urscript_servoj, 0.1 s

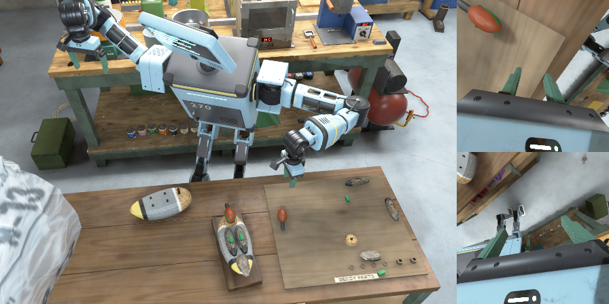R joints 36 130 29 98 -40 114 -153, 308 -392 444, 0 0 -100, 0 -100 0, 110. L joints 112 86 -81 131 92 -93 -14, 356 391 92, 0 0 -100, -85 -53 0, 46. Torso joints 401. Base. Camera 1264 416 1221, -65 -19 -74, -27 96 -1
servoj([0.6238, 2.2618, 0.5063, 1.7155, -0.7042, 1.9869, -2.6689]) # right
rq_move(0) # right
servoj([1.9596, 1.5093, -1.4219, 2.2800, 1.6047, -1.6220, -0.2391]) # left
rq_move(149) # left
set_torso([0.401])
set_base([0.000, 0.000, 0.0000])

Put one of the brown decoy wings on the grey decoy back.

servoj([0.6286, 2.2692, 0.5118, 1.7019, -0.7006, 1.9966, -2.6731]) # right
servoj([1.9594, 1.6679, -1.4225, 2.2648, 1.6060, -1.6148, -0.4188]) # left
set_torso([0.397])
